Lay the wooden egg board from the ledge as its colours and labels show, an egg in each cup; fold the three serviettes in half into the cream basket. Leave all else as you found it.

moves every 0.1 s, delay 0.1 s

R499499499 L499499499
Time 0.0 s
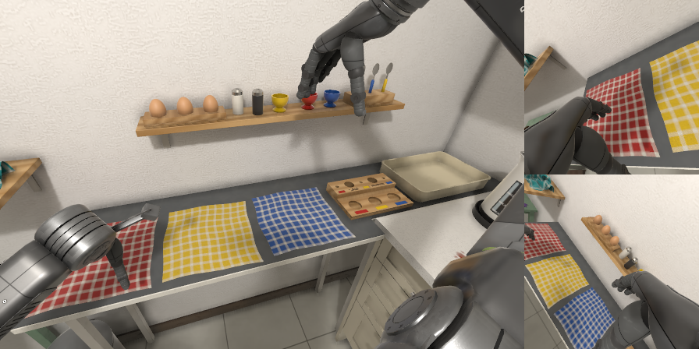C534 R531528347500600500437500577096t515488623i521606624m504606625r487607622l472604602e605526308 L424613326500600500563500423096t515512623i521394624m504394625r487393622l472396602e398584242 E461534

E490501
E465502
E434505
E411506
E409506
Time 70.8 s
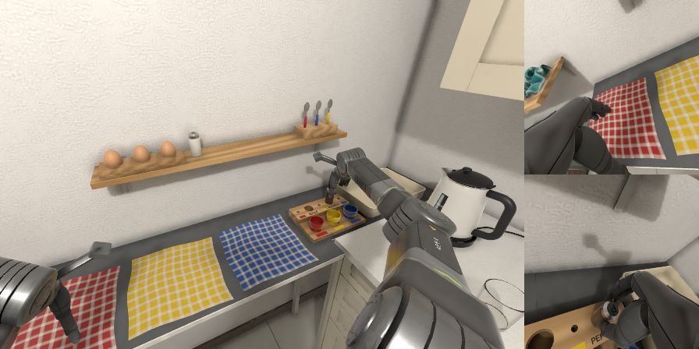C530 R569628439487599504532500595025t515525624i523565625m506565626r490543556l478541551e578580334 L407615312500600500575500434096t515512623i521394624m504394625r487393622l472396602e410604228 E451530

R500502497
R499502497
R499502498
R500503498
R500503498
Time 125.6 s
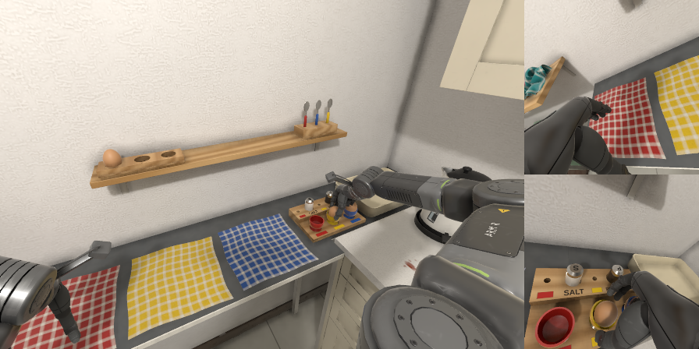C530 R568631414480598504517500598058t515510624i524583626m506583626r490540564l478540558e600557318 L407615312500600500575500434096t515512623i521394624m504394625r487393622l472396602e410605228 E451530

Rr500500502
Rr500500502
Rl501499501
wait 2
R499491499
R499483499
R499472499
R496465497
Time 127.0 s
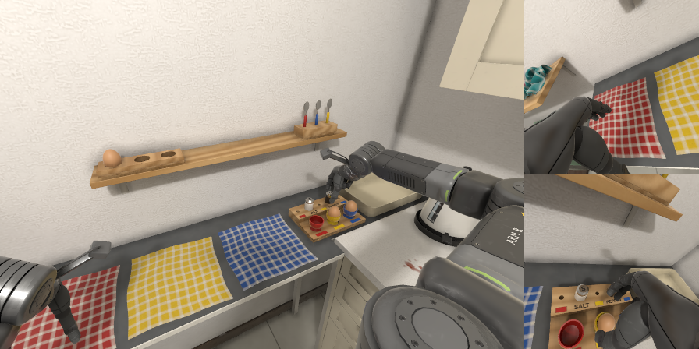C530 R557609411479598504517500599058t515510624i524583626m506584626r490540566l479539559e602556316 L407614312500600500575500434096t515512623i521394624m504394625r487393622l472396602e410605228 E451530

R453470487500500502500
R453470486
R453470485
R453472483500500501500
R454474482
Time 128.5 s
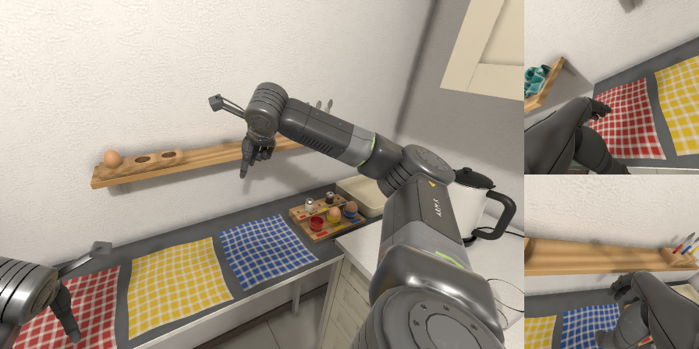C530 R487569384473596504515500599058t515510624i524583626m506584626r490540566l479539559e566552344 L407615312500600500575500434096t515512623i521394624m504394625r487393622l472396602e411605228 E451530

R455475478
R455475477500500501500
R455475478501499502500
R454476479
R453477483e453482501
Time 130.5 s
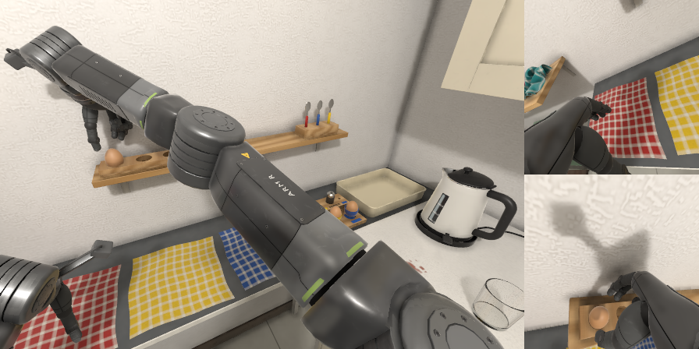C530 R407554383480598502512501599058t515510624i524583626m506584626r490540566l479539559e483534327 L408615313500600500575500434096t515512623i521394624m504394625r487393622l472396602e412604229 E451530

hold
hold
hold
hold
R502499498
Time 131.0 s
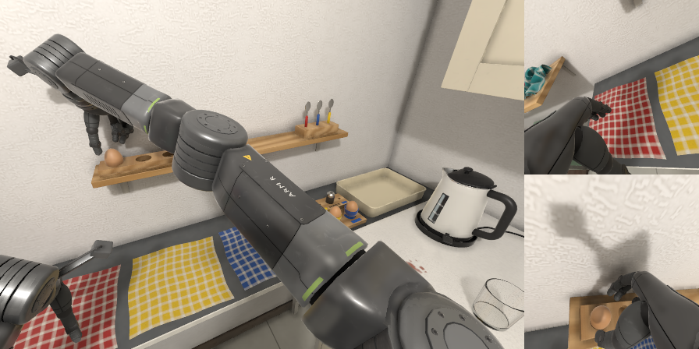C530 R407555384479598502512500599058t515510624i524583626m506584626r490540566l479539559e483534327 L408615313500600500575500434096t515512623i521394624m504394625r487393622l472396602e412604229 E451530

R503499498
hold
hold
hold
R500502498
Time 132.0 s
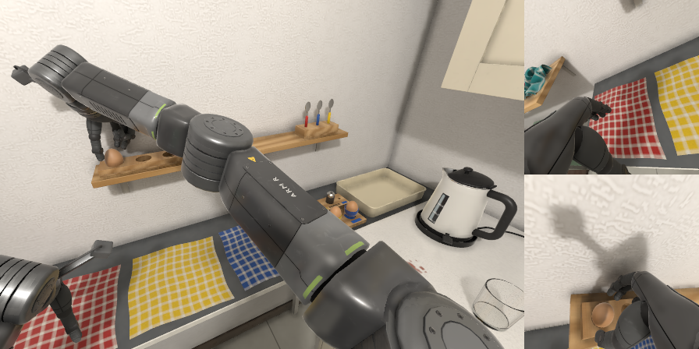C530 R407560384480598503511500599058t515510624i524583626m506584626r490540566l479539559e486537330 L408615313500600500575500434096t515512623i521394624m504394625r487393622l472396602e412605228 E451530

R500511498
R501507498
hold
R501500498
hold
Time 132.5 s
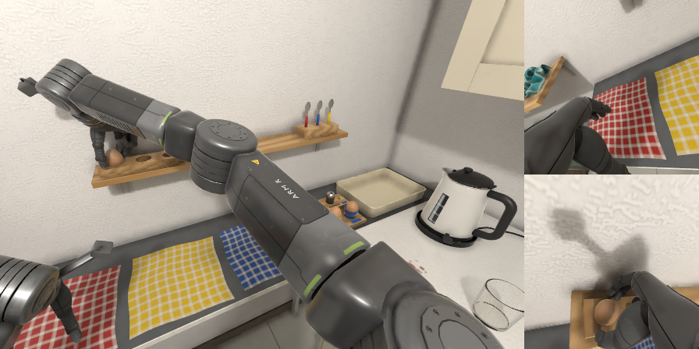C530 R407564383479598503511500599058t515510624i524583626m506584626r490540566l479539559e487539332 L408615313500600500575500434096t515512623i521394624m504394625r487393622l472396602e412605228 E451530

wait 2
Rt500503500i500497500m500497500
Rt500505500i500495500m500495500
Ri500495500m500495500
Rt500504500i500495500m500494500
Rt500504500i500495500m500494500
Rt500504500i500495500m500494500
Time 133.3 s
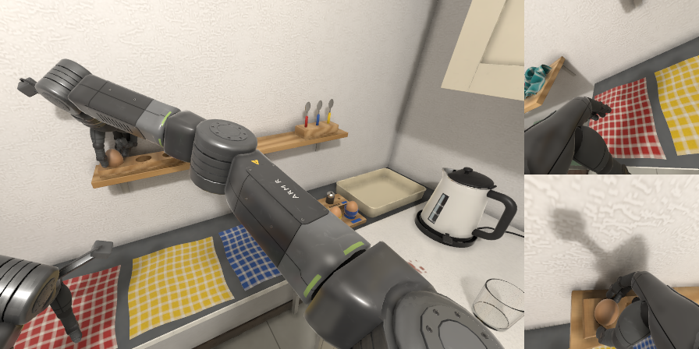C530 R407564383479598503511500599044t515516625i524576626m506575626r490540566l479539559e487539332 L408615313500600500575500434096t515512623i521394624m504394625r487393622l472396602e412605228 E451530

Rt500504500i500494500m500494500
Rt500504500i500494500m500494500
Rt500504500i500494500m500497500
Rt500502499i500499499m500498499
Rt500507499i499497499m500497498r500501499l500500499
Rt500508498m500496498r500500497l500500497
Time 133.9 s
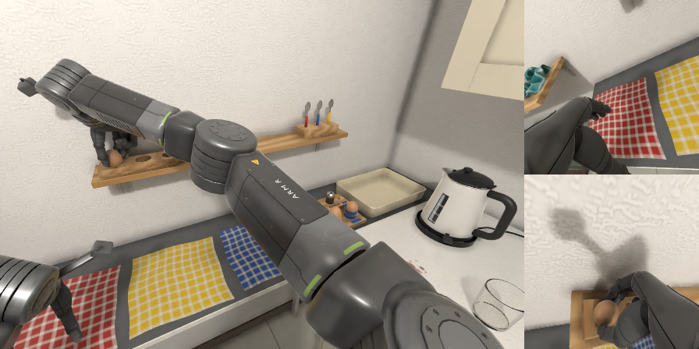C530 R407564383479598503511500599036t515519624i524570625m506570626r490540566l479539559e487539332 L408615313500600500575500434096t515512623i521394624m504394625r487393622l472396602e412605228 E451530

Rt500508499
Ri500496499r500500497l501500497
Rr500500497
Rr500500497l500501498
hold
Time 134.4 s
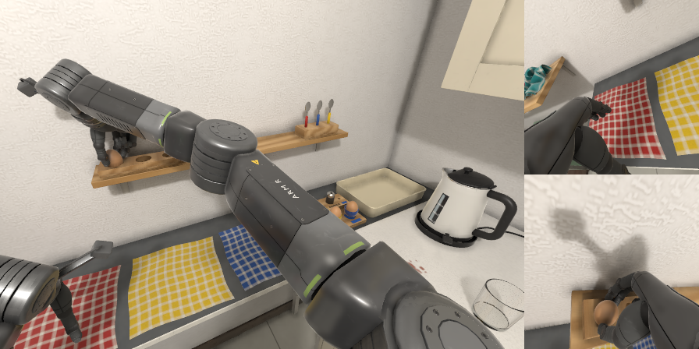C530 R407564383479598503511500599035t515520624i524570625m506570625r490540560l479540555e487539332 L408615313500600500575500434096t515512623i521394624m504394625r487393622l472396602e412605228 E451530

Rr500501498l500501498
R501497498
R501493498500501500500
R500487498t501508499r499501499l500501499
R500482498
R506481496
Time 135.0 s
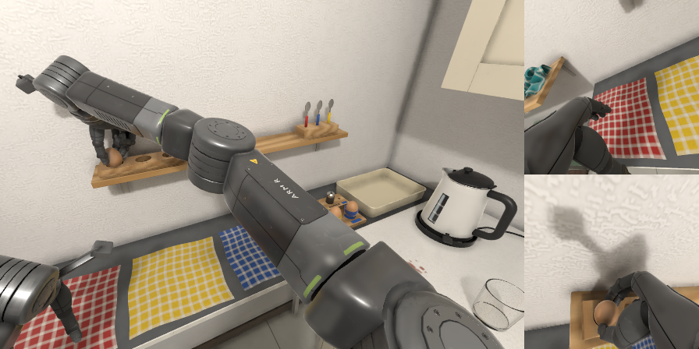C530 R407561383479598503512500599035t515520624i524570625m506570625r490541558l478541553e485537330 L408615312500600500575500434096t515512623i521394624m504394625r487393622l472396602e412605228 E451530

R515485492r500501499
R526491490
R535497488
R541501485
R545503482e547507524
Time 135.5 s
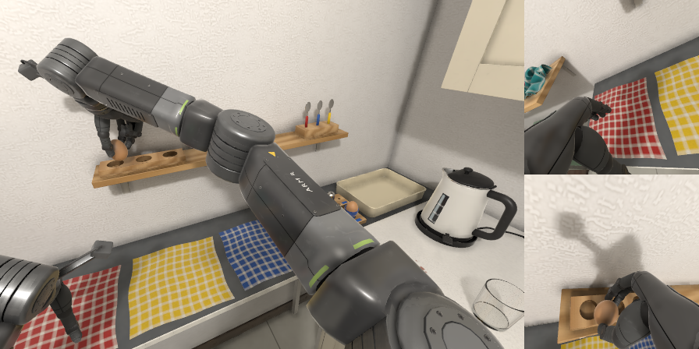C530 R418556380479598503512499599034t515520624i524570625m506570625r490542557l478542552e501538340 L408615313500600500575500434096t515512623i521394624m504394625r487393622l472396602e412605228 E451530

R547503481e547506520
R548504482e546508517
R548505485e545508513
R549508489
R550511493
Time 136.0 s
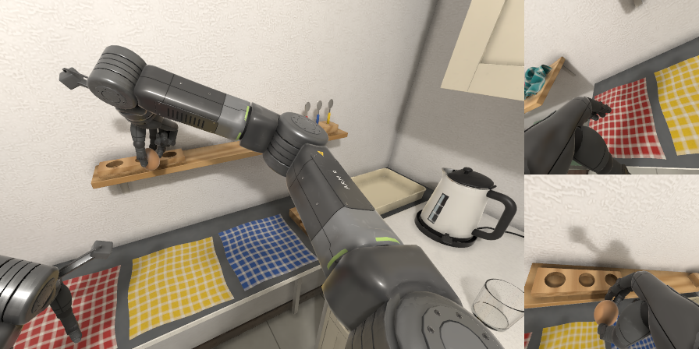C530 R441559372479598503512499599034t515520624i524570625m506570625r490542557l478542552e525541348 L407615313500600500575500434096t515512623i521394624m504394625r487393622l472396602e411605228 E451530

R549512496
R548515501
R546518505
R545519509
R543520512
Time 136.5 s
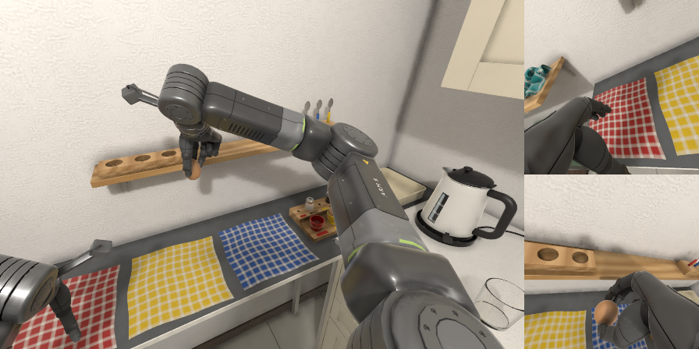C530 R465567373479598503512500599034t515520624i524570625m506570625r490542557l478542552e548549349 L407614313500600500575500434096t515512623i521394624m504394625r487393622l472396602e411604228 E451530

R543520514
R543521514
R543521514
R542521514500501500500
R542521514
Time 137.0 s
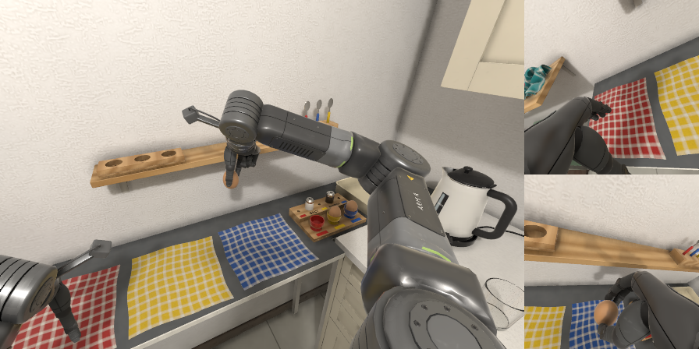C530 R487578381479598503512500599034t515520624i524570625m506570625r490542557l478542552e571555342 L407614312500600500575500434096t515512623i521394624m504394625r487393622l472396602e411604228 E451530

R542520514
R543521514
R543521514
R543520514
R543520514500500500500
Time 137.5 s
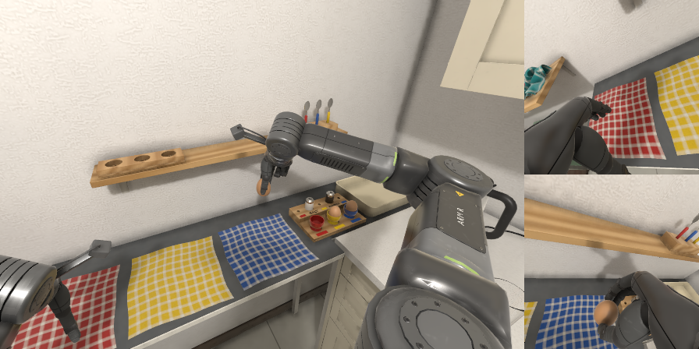C530 R508589389479598503513500599034t515520624i524570625m506570625r490542557l478542552e589556331 L407614312500600500575500434096t515512623i521394624m504394625r487393622l472396602e410604228 E451530

R542520514
R542521514e522500478
R541521514e520501479
R542521514e516501481
R542522515
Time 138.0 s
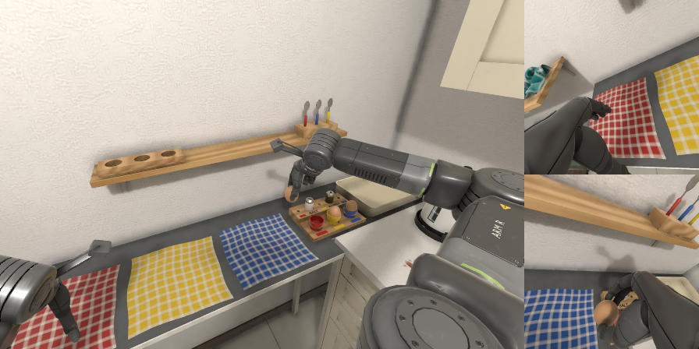C530 R530601397479598502513500599034t515520624i524570625m506570625r490542557l478542552e599556320 L407614313500600500575500434096t515512623i521394624m504394625r487393622l472396602e410604228 E451530

R541523514
R537523513
R532524511
R523526507
R512527503
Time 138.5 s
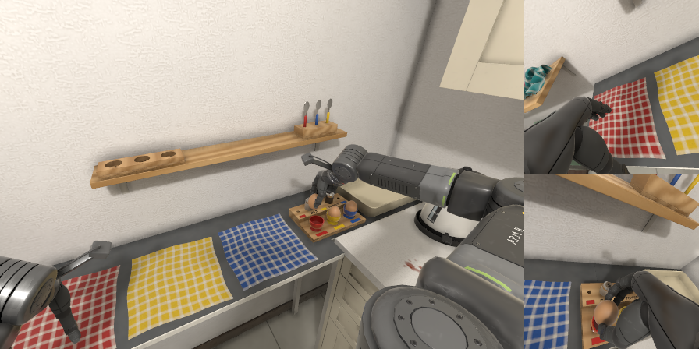C530 R549614404479598502513500599034t515520624i524570625m506570625r490542557l478542552e603555315 L407615312500600500575500434096t515512623i521394624m504394625r487393622l472396602e410605228 E451530

R504526501
R500522500
R499518499
R499513499
R499507499
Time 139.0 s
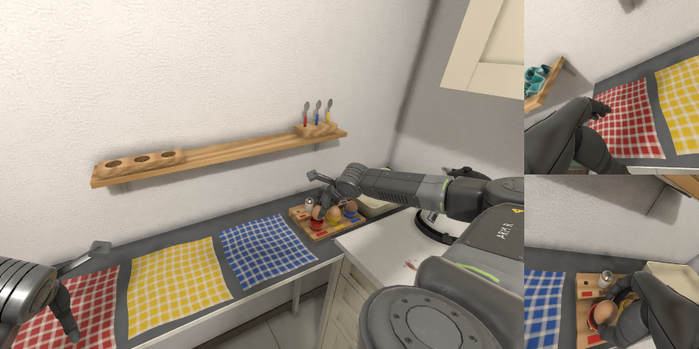C530 R551626404479598502513500599034t515520624i524570625m506570625r490542557l478542552e601555317 L407615312500600500575500434096t515512623i521394624m504394625r487393622l472396602e410605228 E451530

R500502498t502508499i499496500m500497500
hold
hold
R499498499
hold
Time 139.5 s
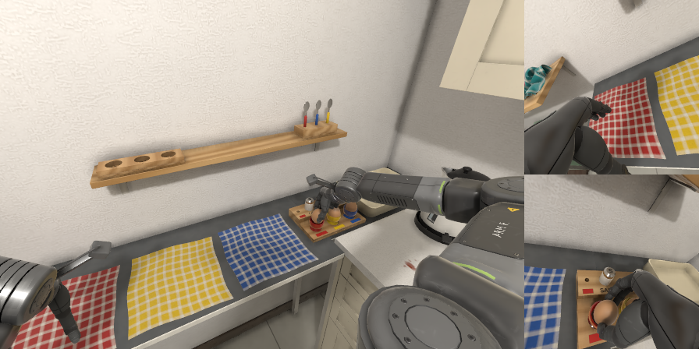C530 R551627404479598503513500599034t517520624i524570626m506570626r490542557l478542552e601555317 L407615312500600500575500434096t515512623i521394624m504394625r487393622l472396602e410605228 E451530

hold
R498498500
Rt500507499
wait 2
R499499499
R499500500
R500501500500499500500
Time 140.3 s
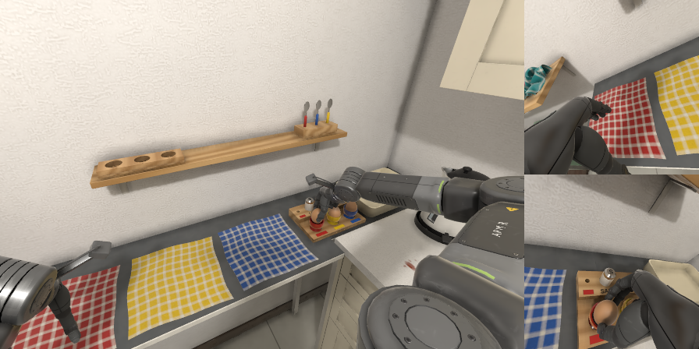C530 R550627405479598503513500599035t516520624i524570626m506570626r490542557l478542552e601555317 L407615312500600500575500434096t515512623i521394624m504394625r487393622l472396602e410605228 E451530

R500501500
R500501500t499507499i499496499
R500502500
R501502500
R500502499
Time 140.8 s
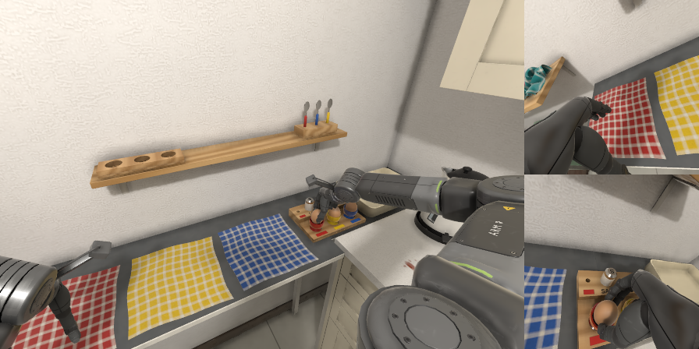C530 R551629405479598502512500599035t515520625i523570626m506570626r490542557l478542552e600555318 L407615312500600500575500434096t515512623i521394624m504394625r487393622l472396602e410605228 E451530

R500502499
R499502499
R500502499
R499502499
R499502499
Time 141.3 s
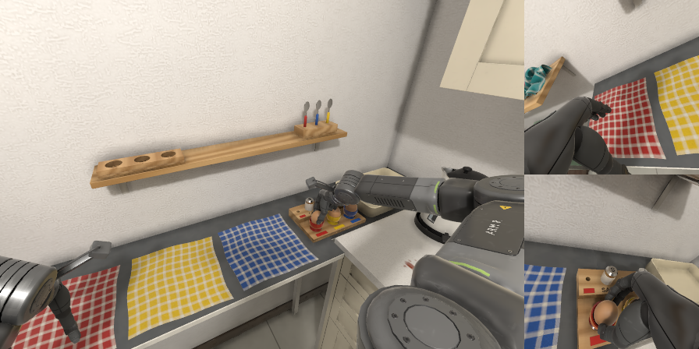C530 R551631405479598502512500599035t515520625i523570626m506570626r490542557l478542552e600556319 L407615312500600500575500434096t515512623i521394624m504394625r487393622l472396602e410605228 E451530

R499502499
R499498499
hold
hold
R500499499
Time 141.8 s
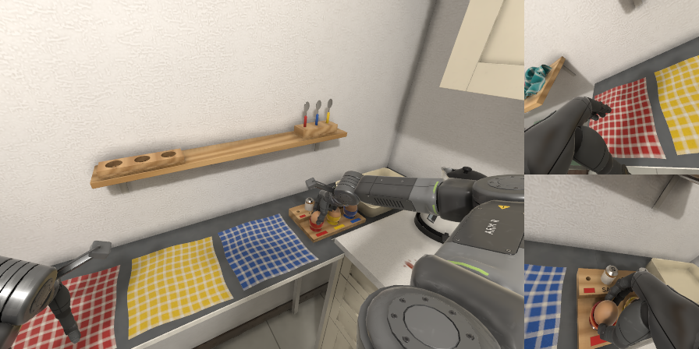C530 R551631406479598502512500599035t515520625i523570626m506570626r490542557l478542552e600556319 L407615312500600500575500434096t515512623i521394624m504394625r487393622l472396602e410605228 E451530

hold
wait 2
R499499498t500503500i500498500m500499500
Rt500499500i500501500m500501500
Rt500499500i500501500
Rt500498500i500502500m500502500
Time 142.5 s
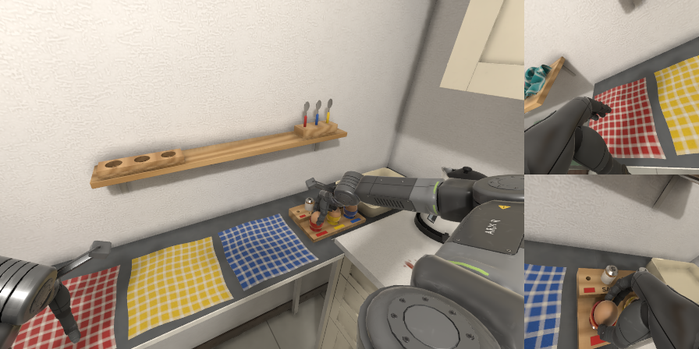C530 R551631405479598502512500599036t515519625i523570626m506570626r490542557l478542552e600555319 L407615312500600500575500434096t515512623i521394624m504394625r487393622l472396602e410605228 E451530

Rt500497500i500503500m500503500
Rt500496500i500504500m500505500
Rt500492500i500510500m500510500r500499504l500499502
Rt500494500l500498505
R500498499t500497500l500499503
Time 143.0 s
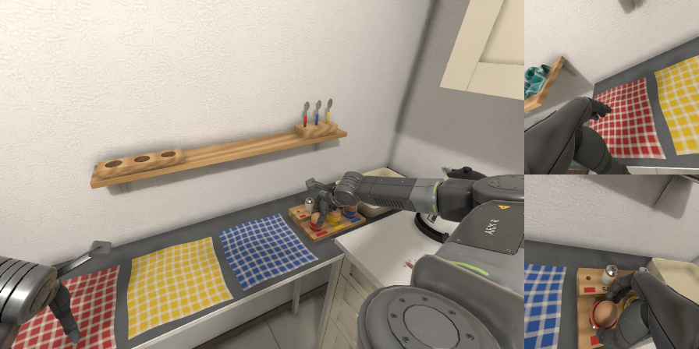C530 R551631405479598502512500599054t515512625i524580626m506581626r490541560l478540555e600556319 L407615312500600500575500434096t515512623i521394624m504394625r487393622l472396602e410605228 E451530

Rr500500502l500500503
Rr500500502
Rr500500502
Rr500500502l501500501
Rr500500502
Rr500500502
Rl500499501
hold
R499497499
R499490499
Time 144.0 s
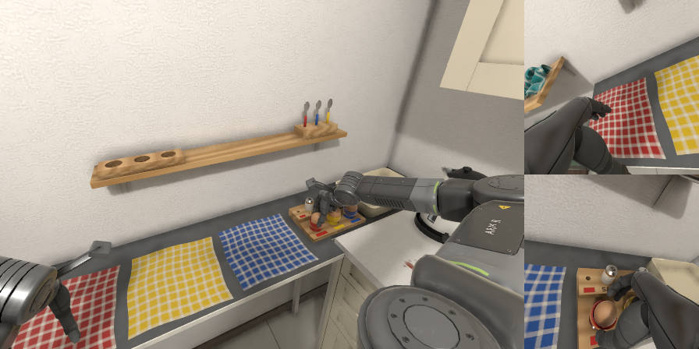C530 R551631405479598502512500599056t515511625i524582626m506582626r490541565l478539559e600555319 L407615312500600500575500434096t515512623i521394624m504394625r487393622l472396602e410605228 E451530

R499481499l501500501
R500472498
R499463497
R494455494500499500500
R489449491500498500500
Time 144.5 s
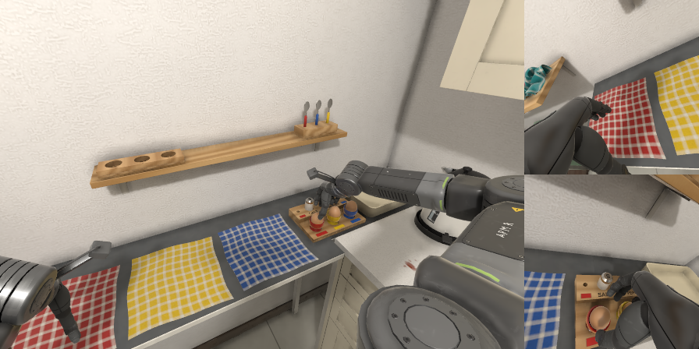C530 R550619405479598502512500599056t515511625i524582626m506582626r490541566l479539560e602554315 L407615312500600500575500434096t515512623i521394624m504394625r487393622l472396602e410605228 E451530

R484448487500496500500e504501494
R482449485500496500500e502503497
R481450484500496500500
R482449486500496499500
R483448489500496499500
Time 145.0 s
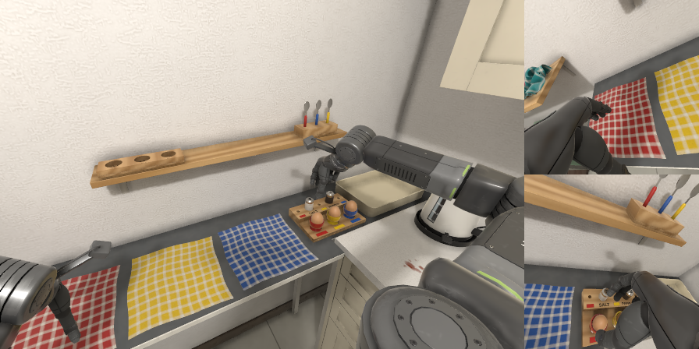C530 R543593398479598502506500600056t515511625i524582626m506582626r490541566l479539560e603554314 L407614312500600500575500434096t515512623i521394624m504394625r487393622l472396602e410604228 E451530

R484446492500496499500
R485445495500496498500
R487446497500497498500
R488446498499497498500
R489447499499497497500
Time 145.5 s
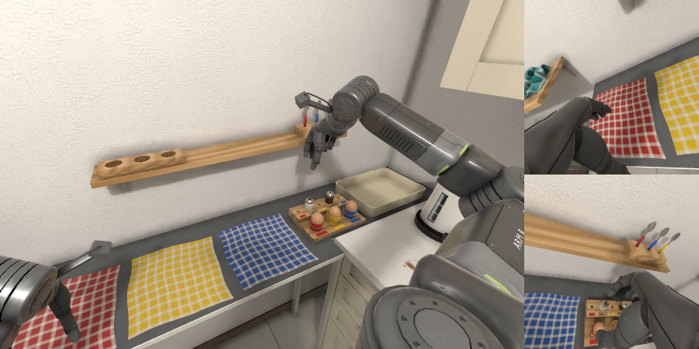C530 R536566396482598501500499600056t515511625i524582626m506582626r490541566l479539560e595554324 L407614313500600500575500434096t515512623i521394624m504394625r487393622l472396602e410605228 E451530

R490450499500497497500
R492457499500498498500
R493464498500498498500
R495472498
R496478498501499499500e484492509
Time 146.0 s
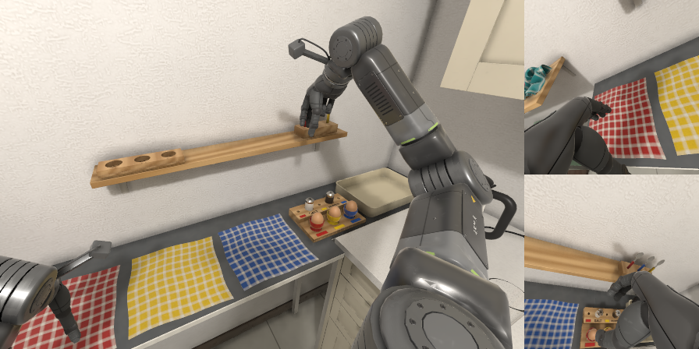C530 R532544395485599499495500600056t515511625i524582626m506582626r490541566l479539560e580553337 L407615312500600500575500434096t515512623i521394624m504394625r487393622l472396602e410604228 E451530

R497484499
R499491498
hold
R500499498500500500500
hold
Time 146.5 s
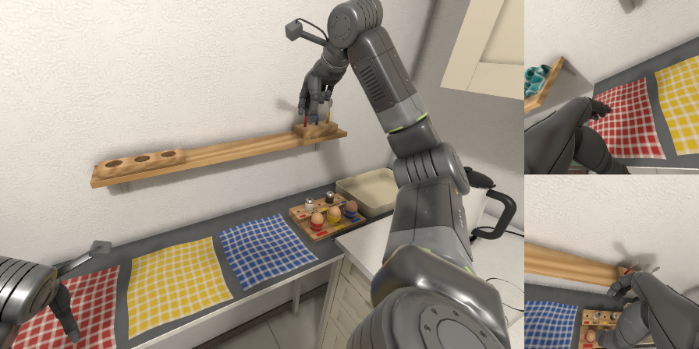C530 R531540395486599499495500600056t515511625i524582626m506582626r490541566l479539560e578551338 L407615312500600500575500434096t515512623i521394624m504394625r487393622l472396602e410604228 E451530

hold
hold
hold
R501498498
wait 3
B501499499
B503492496
